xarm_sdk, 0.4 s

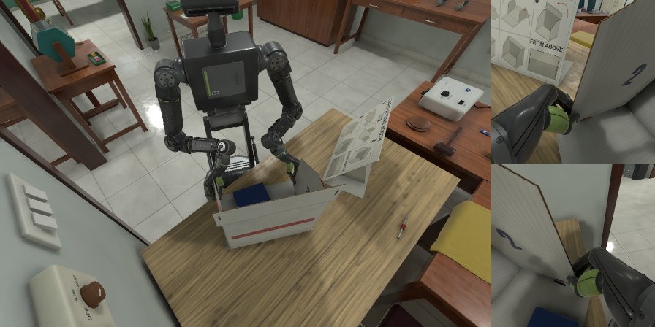R 424 -121 66, 67 15 -73, 10 -99 -12, 0, tips 18 46 121, 20 58 125, 3 59 125, -12 49 119, -28 54 109. L 428 225 65, 66 -12 -74, -9 -99 9, 0, tips 17 -44 122, 21 -56 125, 4 -56 124, -12 -53 122, -27 -53 108. Base. Camera 907 -75 939, -59 10 -80, 22 97 -5
right.set_servo_cartesian([424.1, -121.2, 66.4, -171.0, -42.3, -0.3])
right.set_gripper_position(0)
right.move_thumb(18.0, 45.9, 121.2)
right.move_index(20.4, 58.0, 125.3)
right.move_middle(3.4, 59.0, 124.9)
right.move_ring(-11.8, 48.9, 118.8)
right.move_little(-27.6, 54.4, 109.0)
left.set_servo_cartesian([427.9, 224.6, 65.4, 173.4, -41.8, -0.8])
left.set_gripper_position(0)
left.move_thumb(17.5, -43.7, 121.9)
left.move_index(21.1, -55.6, 124.8)
left.move_middle(4.2, -56.2, 124.2)
left.move_ring(-12.1, -53.2, 121.7)
left.move_little(-26.7, -53.1, 108.2)
base.move(0.0, 0.0, 0.0)

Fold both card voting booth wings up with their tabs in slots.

right.set_servo_cartesian([424.2, -113.1, 65.7, -170.5, -42.3, -0.6])
right.move_thumb(24.9, 79.4, 97.8)
right.move_index(19.5, 34.7, 113.7)
right.move_middle(4.9, 47.6, 119.8)
right.move_ring(-11.7, 48.7, 118.7)
right.move_little(-27.7, 54.4, 109.0)
left.set_servo_cartesian([428.6, 221.2, 64.0, 172.9, -41.6, -0.4])
left.move_thumb(23.1, -77.7, 99.9)
left.move_index(19.5, -34.1, 114.4)
left.move_middle(4.4, -46.5, 119.1)
left.move_ring(-11.6, -46.9, 119.1)
left.move_little(-26.8, -53.0, 108.2)
base.move(0.0, 0.1, 0.0)
